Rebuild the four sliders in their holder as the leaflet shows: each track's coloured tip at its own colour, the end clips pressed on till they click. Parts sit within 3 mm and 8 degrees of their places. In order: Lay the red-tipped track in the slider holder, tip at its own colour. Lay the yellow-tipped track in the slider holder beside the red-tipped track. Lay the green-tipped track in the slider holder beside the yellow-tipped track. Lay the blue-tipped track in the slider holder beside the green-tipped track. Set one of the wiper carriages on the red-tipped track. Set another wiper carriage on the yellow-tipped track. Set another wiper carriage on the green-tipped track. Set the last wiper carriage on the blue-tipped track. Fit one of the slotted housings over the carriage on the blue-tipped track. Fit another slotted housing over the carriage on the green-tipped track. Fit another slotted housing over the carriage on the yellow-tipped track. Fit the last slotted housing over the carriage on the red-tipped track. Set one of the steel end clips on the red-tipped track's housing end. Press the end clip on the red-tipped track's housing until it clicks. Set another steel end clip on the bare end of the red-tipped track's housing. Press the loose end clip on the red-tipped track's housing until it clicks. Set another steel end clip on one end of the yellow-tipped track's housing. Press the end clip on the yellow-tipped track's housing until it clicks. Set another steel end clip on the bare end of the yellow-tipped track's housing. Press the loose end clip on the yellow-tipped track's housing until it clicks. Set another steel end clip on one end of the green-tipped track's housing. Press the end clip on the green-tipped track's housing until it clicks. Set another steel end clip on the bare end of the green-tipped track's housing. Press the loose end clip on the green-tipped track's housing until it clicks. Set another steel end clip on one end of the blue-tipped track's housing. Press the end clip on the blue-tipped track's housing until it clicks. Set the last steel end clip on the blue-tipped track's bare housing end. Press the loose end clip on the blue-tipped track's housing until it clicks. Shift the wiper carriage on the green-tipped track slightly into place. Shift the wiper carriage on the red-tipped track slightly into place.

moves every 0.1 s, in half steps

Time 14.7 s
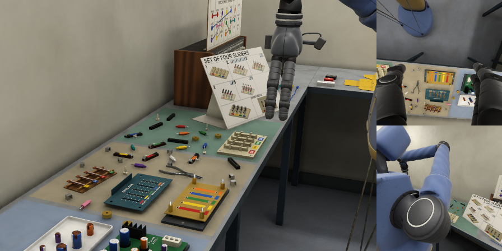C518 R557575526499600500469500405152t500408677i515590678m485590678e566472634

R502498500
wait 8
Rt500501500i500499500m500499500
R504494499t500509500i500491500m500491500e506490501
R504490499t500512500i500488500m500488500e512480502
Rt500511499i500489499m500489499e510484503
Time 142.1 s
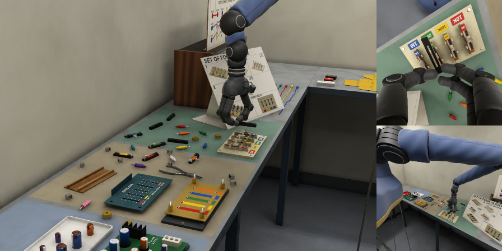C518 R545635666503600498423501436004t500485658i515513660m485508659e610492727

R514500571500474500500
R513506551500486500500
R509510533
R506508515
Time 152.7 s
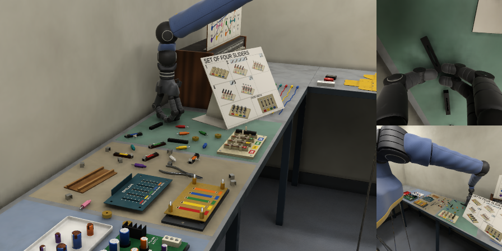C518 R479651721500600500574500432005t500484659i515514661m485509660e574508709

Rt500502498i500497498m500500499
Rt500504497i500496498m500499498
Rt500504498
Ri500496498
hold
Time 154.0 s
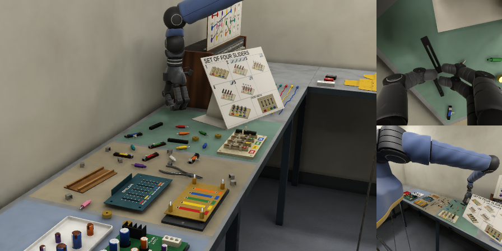C518 R489636711500600501551501414004t500485658i515513660m485509658e585500717

R574486425500558498500
R572494425498560498500
R571498429497560496500
R569500431497560496500
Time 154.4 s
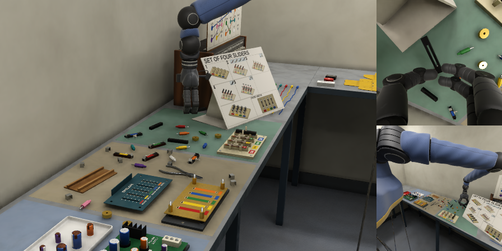C518 R504636696501600500509500400004t500485658i515513660m485509658e595498722

R571498433499560496500
R576498436500562498500
R580496440500562498500
R586496441500560498500
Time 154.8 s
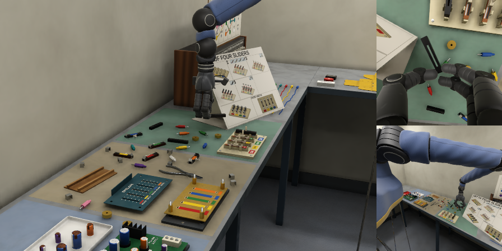C518 R519636683502600500465501406003t500485658i515513660m485509658e602495725

R588496441500558498500
R584494441500552498500
R575494443500544498500
R564496450498534498500
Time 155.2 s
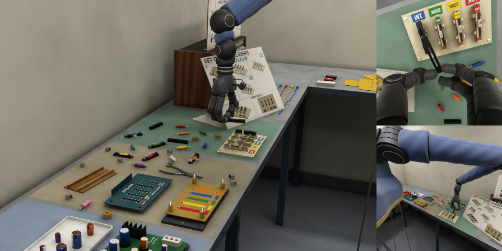C518 R536635671502600500435501424003t500485658i515513660m485509658e608493727

R553502460498522498500
R536506472498512498500
R522510483500504498500
R511506490
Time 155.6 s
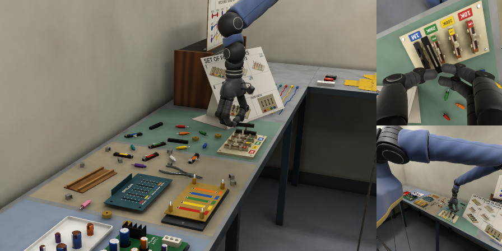C518 R542637666503600499429501430003t500485658i515513660m485509658e609493727

hold
hold
hold
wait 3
R501498490501502506500
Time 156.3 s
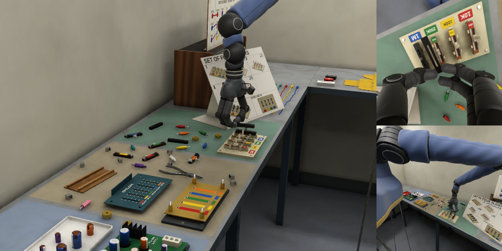C518 R542637666503600499429501430003t500485658i515513660m485509658e609493727

R497502482503504510500
R500508486506506511500
R501512494503506510500
R504512497
